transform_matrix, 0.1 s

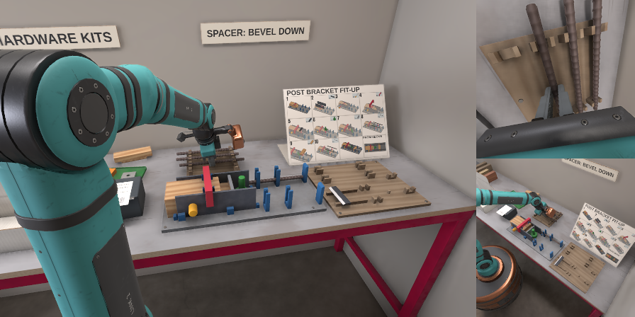R 577 357 24, 31 20 -93, 55 76 35, 12. Camera 40 -315 510, 62 62 -49, 70 -72 -2
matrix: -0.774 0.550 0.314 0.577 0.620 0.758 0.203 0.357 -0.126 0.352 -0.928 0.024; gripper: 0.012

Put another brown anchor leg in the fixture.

matrix: -0.774 0.549 0.315 0.577 0.620 0.758 0.203 0.357 -0.127 0.352 -0.927 0.044; gripper: 0.000
